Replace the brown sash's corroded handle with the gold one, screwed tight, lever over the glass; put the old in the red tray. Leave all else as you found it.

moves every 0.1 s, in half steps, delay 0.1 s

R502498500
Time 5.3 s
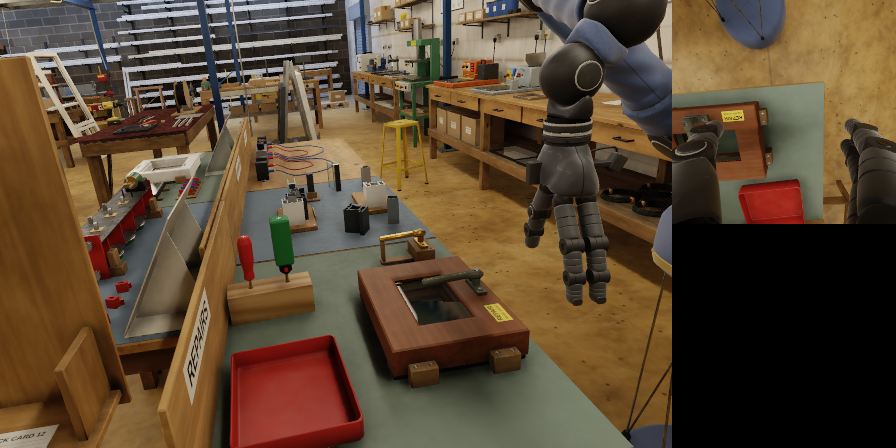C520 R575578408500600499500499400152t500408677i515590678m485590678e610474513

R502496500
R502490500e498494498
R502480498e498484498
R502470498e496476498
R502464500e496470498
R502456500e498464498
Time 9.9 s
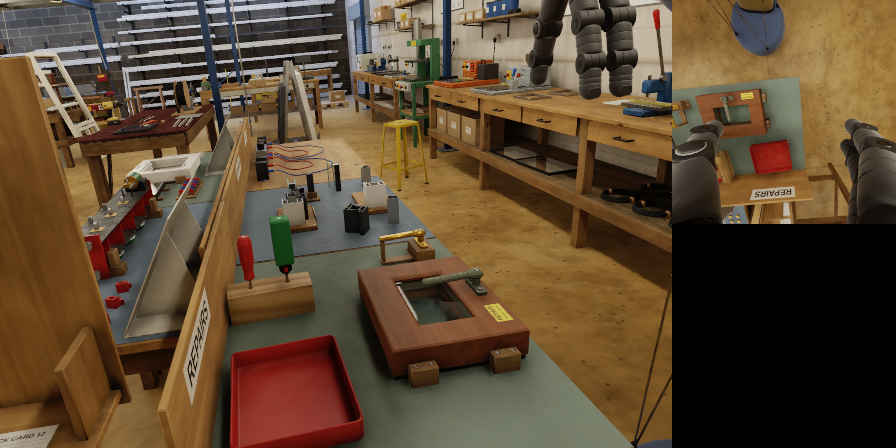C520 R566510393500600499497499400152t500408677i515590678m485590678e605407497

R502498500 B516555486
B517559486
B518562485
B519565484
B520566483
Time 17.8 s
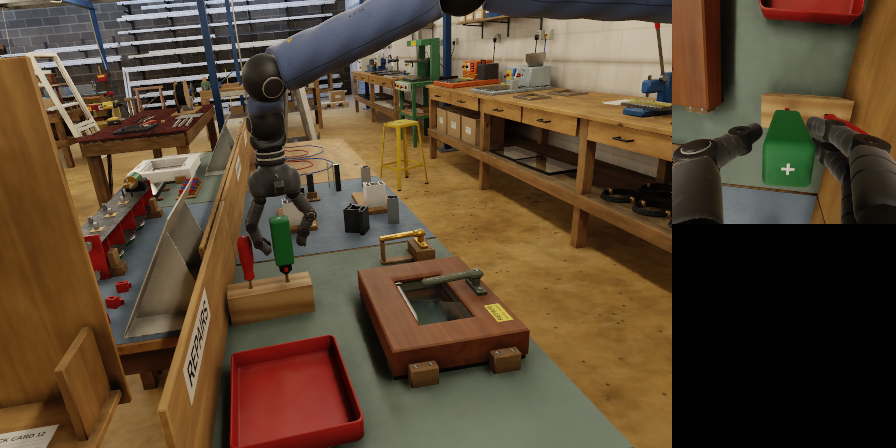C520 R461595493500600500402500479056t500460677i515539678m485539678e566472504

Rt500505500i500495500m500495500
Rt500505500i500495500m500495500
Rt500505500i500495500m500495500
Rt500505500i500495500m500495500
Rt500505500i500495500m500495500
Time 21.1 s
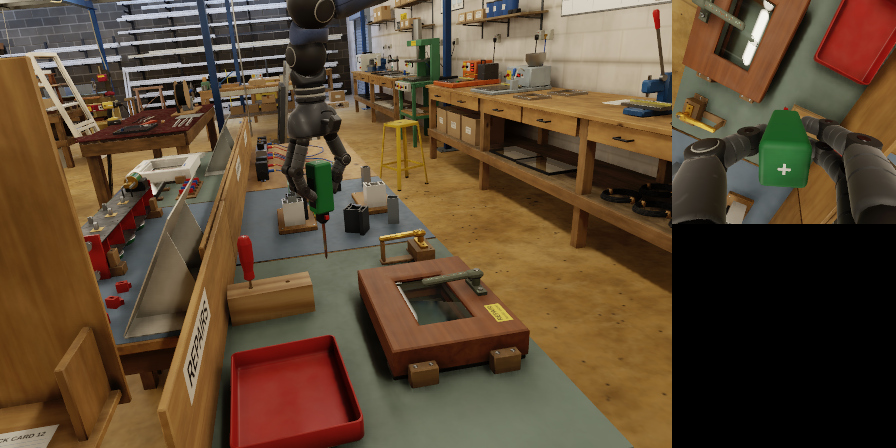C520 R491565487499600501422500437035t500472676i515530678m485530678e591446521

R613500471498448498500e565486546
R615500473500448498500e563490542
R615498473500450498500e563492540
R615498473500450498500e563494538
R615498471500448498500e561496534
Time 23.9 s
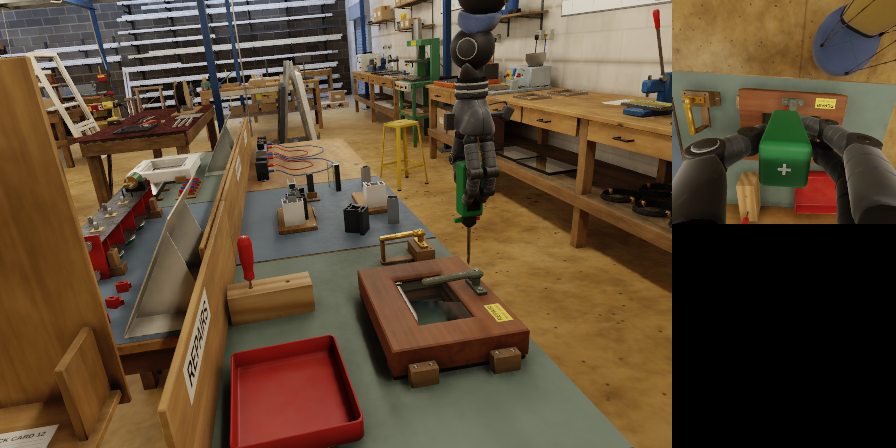C520 R560570474498600501514501401035t500472676i515530678m485530678e631445546

R506528498e496542514
R500518496
R502506496
hold
hold
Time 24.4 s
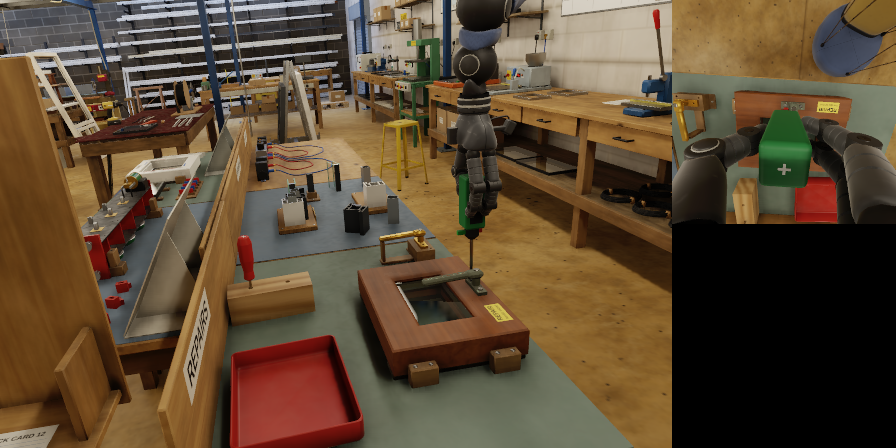C520 R561575474498600501514501401035t500472676i515530678m485530678e630451547

hold
hold
hold
R500498496
R500504496
R500508498
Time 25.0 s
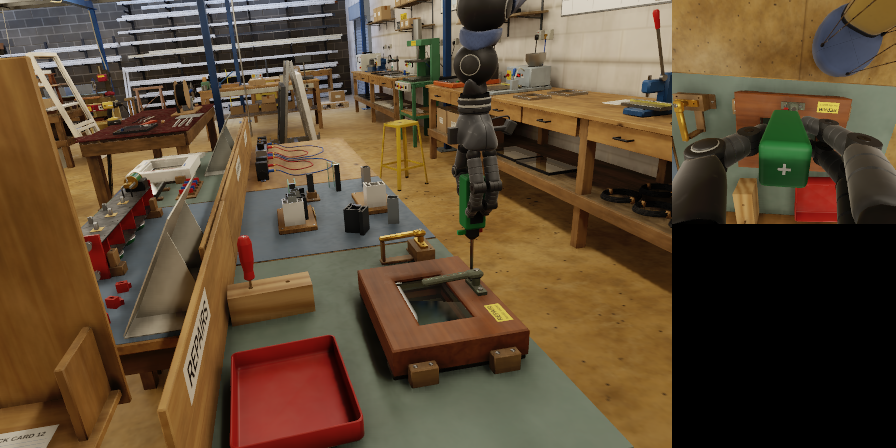C520 R560575474498600501514501401035t500472676i515530678m485530678e629451547

R502508498
R502508498
R502510498t500529488i500474491m500474491
R502510498
hold
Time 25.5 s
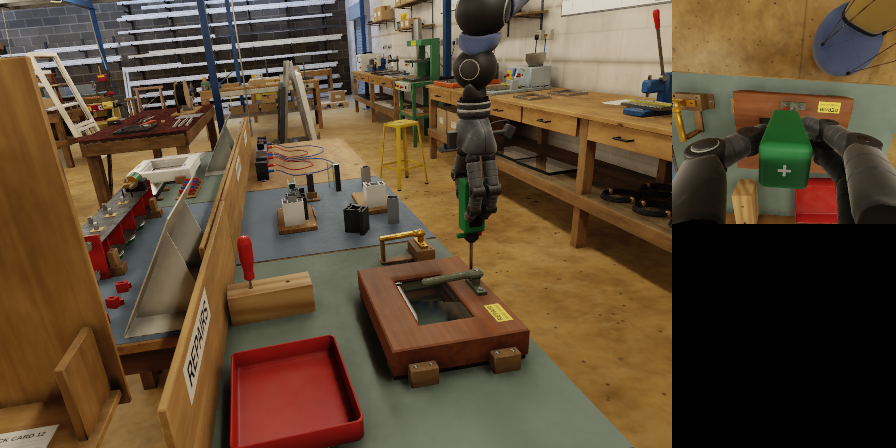C520 R560577474498600501514501401035t500472676i515530677m485530677e629452547

hold
R504512498
Rt500530488i500475493m500475492
hold
R504510498
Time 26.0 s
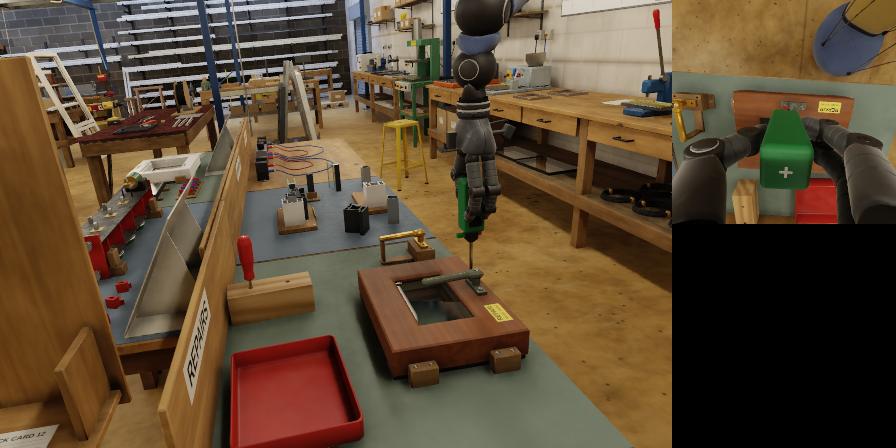C520 R560577474498600501514501401035t500472675i515530677m485530677e628452547

hold
hold
hold
hold
hold
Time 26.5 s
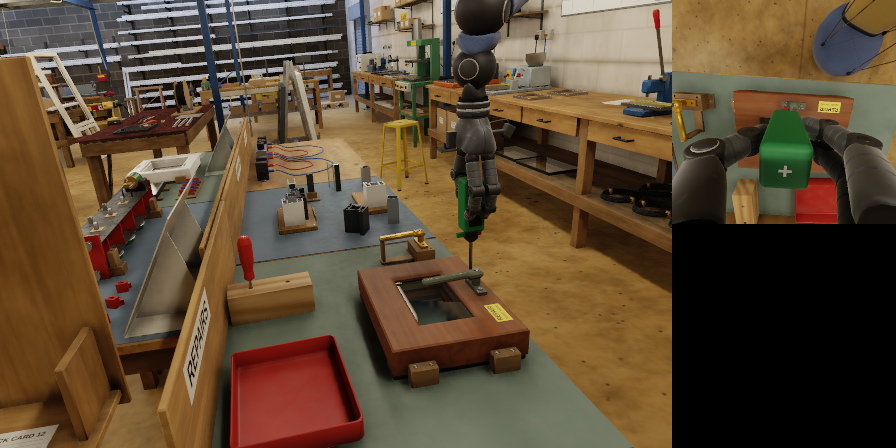C520 R560577474498600500514501401035t500472675i515530677m485530678e629452547

hold
hold
R504512498
hold
R504510500
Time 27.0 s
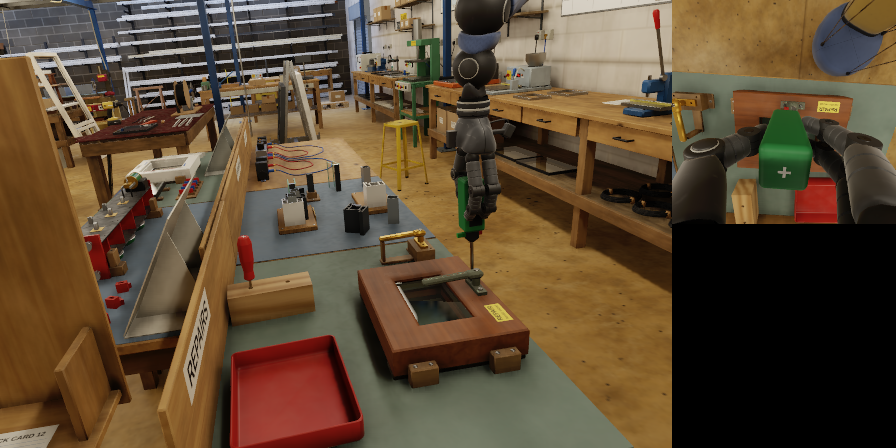C520 R560577474498600500514500401035t500472675i515530677m485530678e629452547

hold
hold
hold
hold
hold
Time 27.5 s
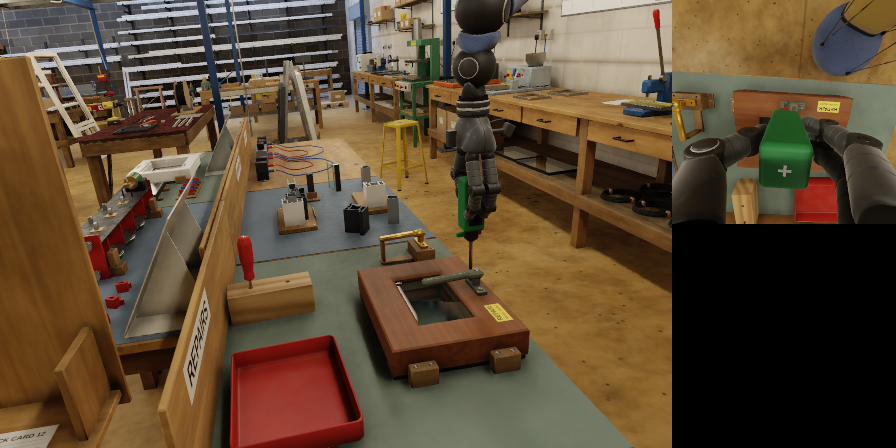C520 R560576474498600500514500401035t500472675i515530678m485530678e629452548

hold
hold
hold
hold
hold
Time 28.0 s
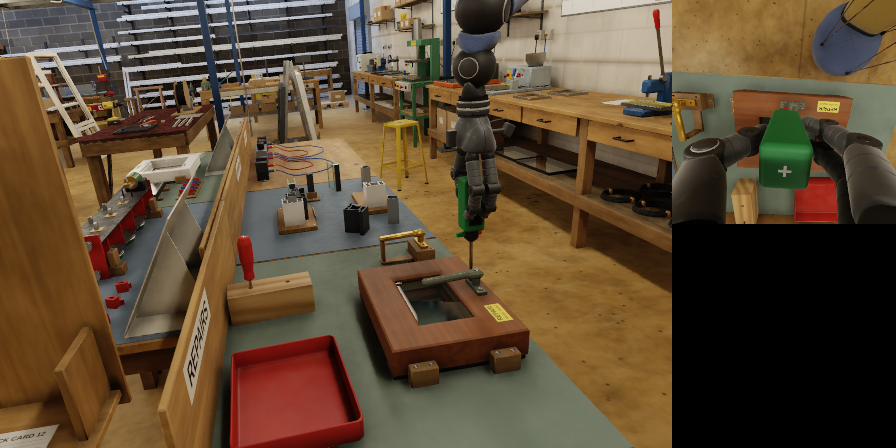C520 R560576474498600500514500401035t500472675i515530678m485530678e629452548

R504496498
R504480498
R504458492
R505444480
R511460460e490476486
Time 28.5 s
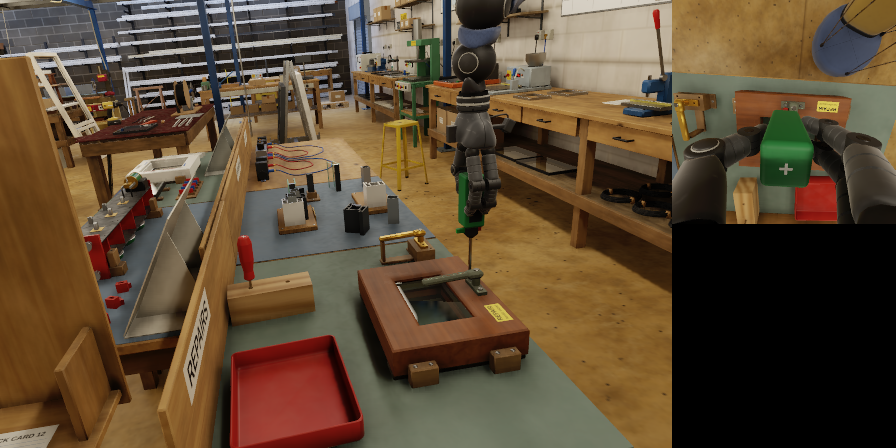C520 R560571473498600500514501401035t500472675i515530678m485530678e631449547

R513486446502500498500e467480479
R509512454e464496483
R505528472e476514495
R504528488e488520504
R504522496e496520506
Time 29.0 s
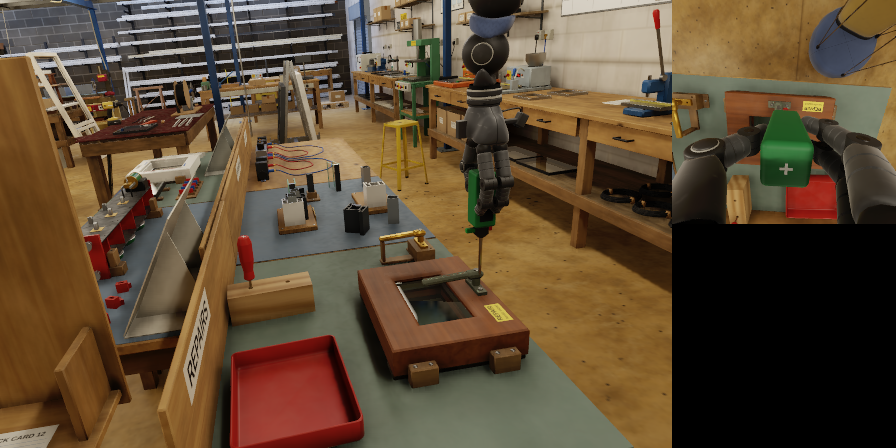C520 R562573463499600502514502401035t500472675i515530678m485530678e622447543

R504510498e502512506
hold
hold
hold
hold
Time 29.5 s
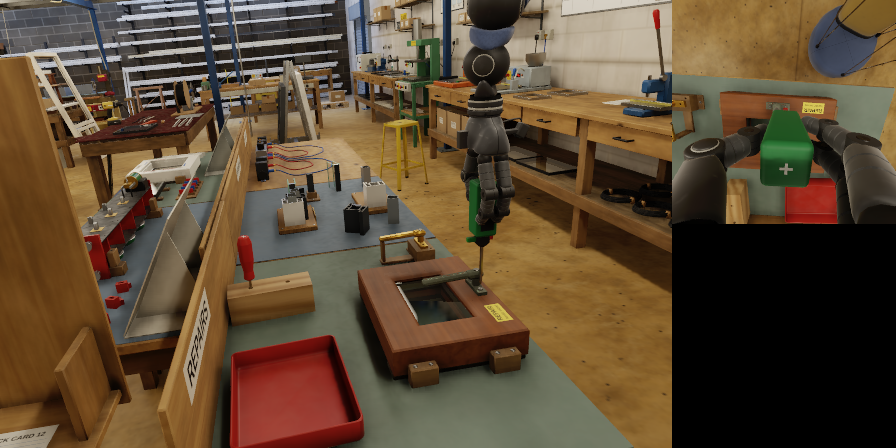C520 R563575463499600501514501401035t500472675i515530678m485530678e622448543

hold
hold
hold
R500496494
R498496492
hold
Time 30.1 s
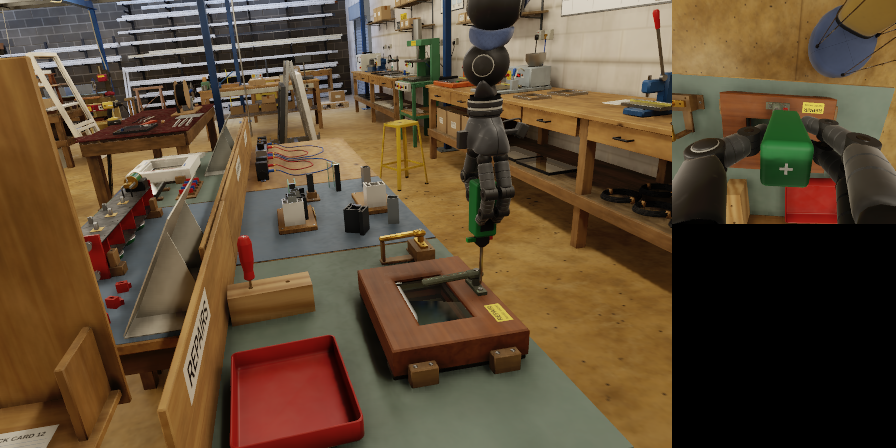C520 R562575463499600501514501401035t500472675i515530678m485530678e621448542

R500494496
R502494496
hold
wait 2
R500500498
R502504498
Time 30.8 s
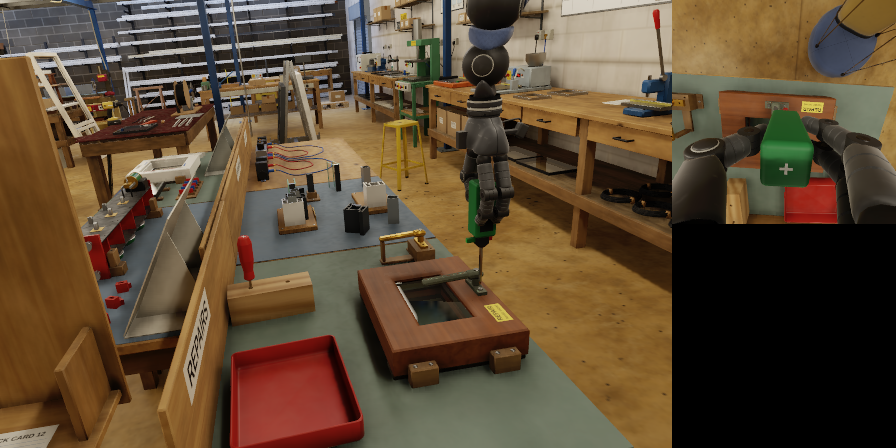C520 R562575463499600501514501401035t500472675i515530678m485530678e621448542

R502508496
R502508496
R502508498
R502508498
R502512498
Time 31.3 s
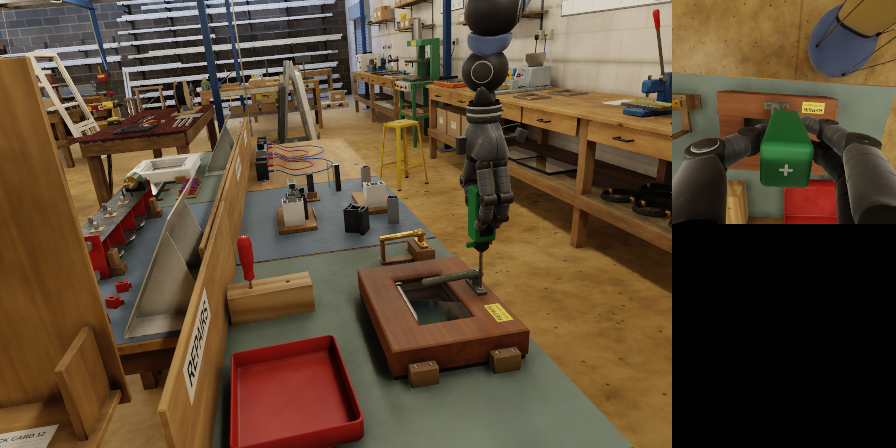C520 R562578463499600501514501401035t500472675i515530678m485530678e620450543

hold
hold
hold
hold
hold
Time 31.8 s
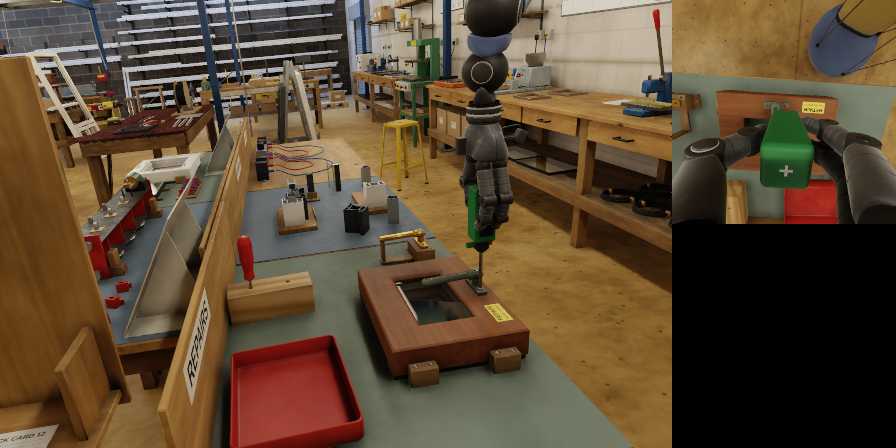C520 R562578463499600501514501401035t500472675i515530678m485530678e620450543

hold
hold
hold
hold
hold
